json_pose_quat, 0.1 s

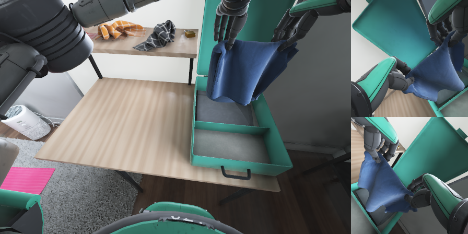R 568 -250 392, 10 6 -99, 91 40 12, 4, tips 17 41 123, 21 61 126, 4 59 125, -13 55 122, -28 55 109. L 566 -99 389, 11 -3 -99, -98 19 -12, 2, tips 17 -43 122, 21 -61 126, 5 -59 125, -13 -55 122, -27 -55 109. Base. Head 7 46. Camera 115 10 574, 62 9 -78, 12 -99 -1
{"right": {"position": [0.568, -0.250, 0.392], "rotation": [0.027, 0.547, 0.835, 0.052], "gripper": 0.004, "thumb": [0.017, 0.041, 0.123], "index": [0.021, 0.061, 0.126], "middle": [0.004, 0.059, 0.125], "ring": [-0.013, 0.055, 0.122], "little": [-0.028, 0.055, 0.109]}, "left": {"position": [0.566, -0.099, 0.389], "rotation": [0.034, -0.635, 0.770, -0.047], "gripper": 0.002, "thumb": [0.017, -0.043, 0.122], "index": [0.021, -0.061, 0.126], "middle": [0.005, -0.059, 0.125], "ring": [-0.013, -0.055, 0.122], "little": [-0.027, -0.055, 0.109]}, "base": [0.000, 0.000, 0.000], "head": [0.124, 0.809]}

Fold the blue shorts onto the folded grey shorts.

{"right": {"position": [0.601, -0.256, 0.389], "rotation": [0.040, 0.546, 0.835, 0.063], "gripper": 0.000, "thumb": [0.019, 0.066, 0.111], "index": [0.020, 0.043, 0.119], "middle": [0.005, 0.051, 0.122], "ring": [-0.013, 0.053, 0.121]}, "left": {"position": [0.600, -0.105, 0.386], "rotation": [0.047, -0.634, 0.770, -0.059], "gripper": 0.000, "thumb": [0.019, -0.065, 0.112], "index": [0.020, -0.043, 0.119], "middle": [0.005, -0.050, 0.121], "ring": [-0.012, -0.054, 0.122]}, "head": [0.122, 0.808]}
